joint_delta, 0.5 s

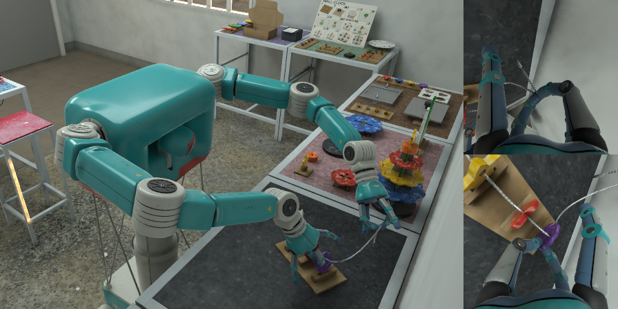R joints 92 34 -90 79 74 -47 98, 612 -34 63, 45 29 -84, 84 -46 29, 0, tips 0 -5 122, 76 0 121, 0 8 122, -75 0 122. L joints 84 39 -78 60 -82 33 80, 721 117 114, 56 -51 -65, 68 74 1, 0, tips 0 3 112, 83 0 119, 0 -5 113, -75 0 122. Torso joints 342. Base. Camera 796 -757 817, -45 72 -53, 84 55 3

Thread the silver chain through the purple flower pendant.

R511499483527430492556499t500514490i500500500m500479485r500500500 L500500500501499500501500t500492493i501500499m500512491r500500500 B500500500
